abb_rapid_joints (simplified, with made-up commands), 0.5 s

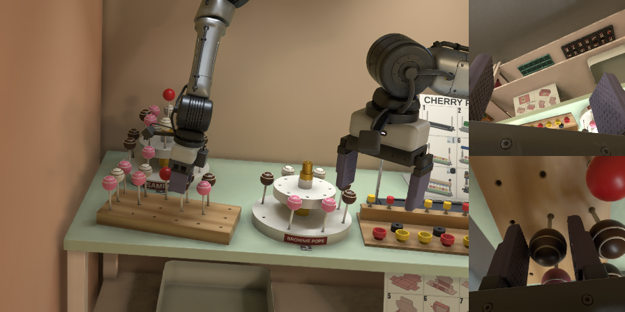R joints 9 60 -66 78 42 -37 -78, 264 -504 100, 6 -12 -99, -90 -45 0, 39. L joints 49 18 -58 80 49 -96 48, 561 100 366, 0 0 -100, 0 -100 0, 94. Torso joints 745. Base. Camera 1417 456 724, -77 -54 -34, -60 80 8
T_ROB_R: MoveAbsJ [8.5,59.8,-65.9,78.4,41.8,-37.3,-78.3], v10, fine, tool0;
T_ROB_R: g_MoveTo 39.4;
T_ROB_L: MoveAbsJ [48.8,18.2,-58.4,79.5,48.8,-95.9,47.9], v10, fine, tool0;
T_ROB_L: g_MoveTo 94.0;
Set_torso [745.4];
Set_base [0.0,0.0,0.0];

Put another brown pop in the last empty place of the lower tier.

T_ROB_R: MoveAbsJ [8.6,60.0,-65.9,78.5,41.9,-37.3,-78.4], v10, fine, tool0;
T_ROB_R: g_MoveTo 33.4;
